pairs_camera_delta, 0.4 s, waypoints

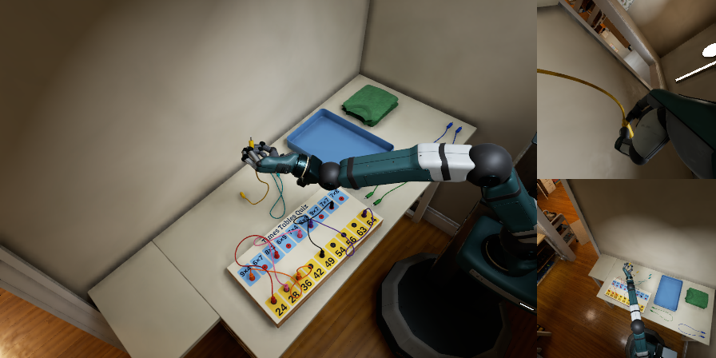R -53 -94 949, -65 -65 38, -71 34 -62, 1, tips 18 35 106, 19 57 108, 6 45 63. Base. Camera 1098, -8 -61 -79

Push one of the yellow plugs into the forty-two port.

position x=+27 y=+56 z=+13 rotation rx=-26.9 ry=-0.5 rz=-6.5 grip=-1 thumb thumb_x=+2 thumb_y=+17 thumb_z=-9 index index_x=+4 index_y=-17 index_z=-12 middle middle_x=+0 middle_y=+0 middle_z=+0
